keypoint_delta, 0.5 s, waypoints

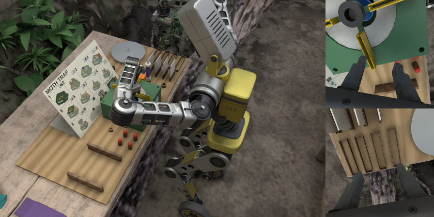R 34 1072 1476, 0 100 0, -92 0 39, 55. L -130 1099 993, -14 99 -5, 59 4 -81, 45. Base. Camera 1289, 2 76 65, 100 -3 0

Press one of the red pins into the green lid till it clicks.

R500500500500500500500500500 L472542414537501529525505496 B500500500
